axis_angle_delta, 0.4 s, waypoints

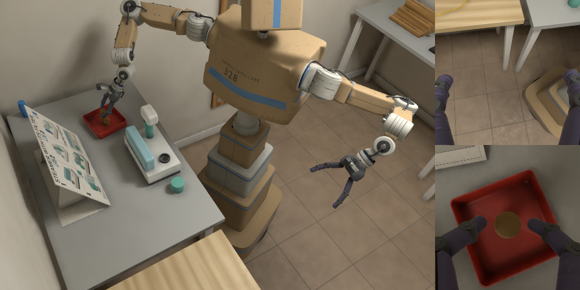R 358 -554 93, 41 -34 -85, -63 -78 0, 47, tips 0 -32 146, 0 32 147. L 270 450 270, 53 -42 -73, -54 -84 9, 126, tips 0 75 146, 0 -74 147. Base. Camera 1117 474 1320, -56 -31 -76, -56 83 7

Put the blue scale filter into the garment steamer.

right position: -2.5 -2.7 3.9; rotation: -0.16 -0.16 -0.97 8.2; gripper: 4.7; thumb: 0.0 0.0 -0.1; index: 0.0 0.0 0.0
left position: 0.0 0.0 0.0
base: 0.0 0.0 0.0
